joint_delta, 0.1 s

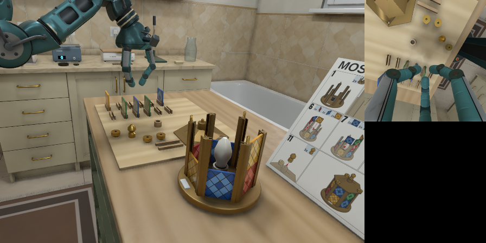R joints 3 0 126 -18 -89 -159, 407 -53 147, 0 -2 -100, -86 50 -1, 21, tips 0 -19 153, 16 9 152, -16 9 152. Torso joints 812. Base. Camera -6 -637 324, 68 63 -39, 70 -71 7

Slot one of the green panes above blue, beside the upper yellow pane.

R413482458501554535501t500500500i500500500m500500500 B500500500
